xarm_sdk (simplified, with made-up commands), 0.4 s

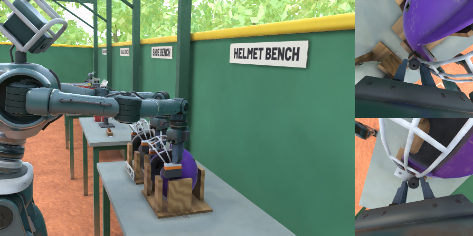R 594 -95 238, 1 0 -100, 72 69 1, 33. L 591 133 240, 1 0 -100, -81 -59 -1, 33. Base. Camera 148 -1361 640, 32 93 -18, 95 -32 3
right.set_servo_cartesian([594.3, -94.6, 237.7, 179.6, 0.5, 134.0])
right.set_gripper_position(257)
left.set_servo_cartesian([590.7, 132.8, 240.3, -179.5, -0.5, -54.0])
left.set_gripper_position(256)
base.move(0.0, 0.0, 0.0)

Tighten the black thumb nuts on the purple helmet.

right.set_servo_cartesian([594.1, -95.4, 239.9, 179.6, 0.5, 125.9])
right.set_gripper_position(156)
left.set_servo_cartesian([590.1, 133.8, 240.3, -179.9, -0.2, -62.1])
left.set_gripper_position(155)
base.move(0.0, 0.1, 0.0)
